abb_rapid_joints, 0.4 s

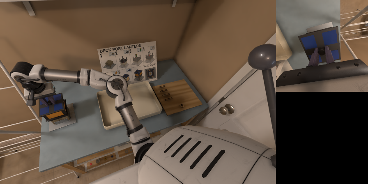R joints -2 113 -89 72 -68 98 72, 690 378 168, 0 0 -100, -7 100 0, 21. Torso joints 563. Base. Camera 206 117 789, 54 -27 -80, -34 -93 9
MoveAbsJ [-1.5,113.4,-88.8,71.9,-67.9,98.3,71.5], vmax, fine, tool0;
g_MoveTo 20.6;
Set_torso [563.4];
Set_base [0.0,0.0,0.0];

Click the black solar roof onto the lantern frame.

MoveAbsJ [-1.1,112.7,-89.1,73.1,-68.3,97.4,72.0], vmax, fine, tool0;
g_MoveTo 0.0;
Set_base [-0.2,-0.2,0.0];
